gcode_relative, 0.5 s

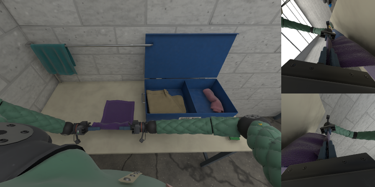R 411 270 119, -36 93 0, -65 -26 71, 6. L 358 408 119, 37 -93 0, 65 26 -71, 11. Base. Head 20 49. Camera 134 34 860, 61 22 -76, 34 -94 0

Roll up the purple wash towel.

T1 G91 G1 X3.8 Y1.2 Z4.7 A8.2 B-19.7 C-1.4 S4.8
T2 G91 G1 X3.9 Y1.3 Z3.8 A7.9 B-19.6 C-1.3 S8.0
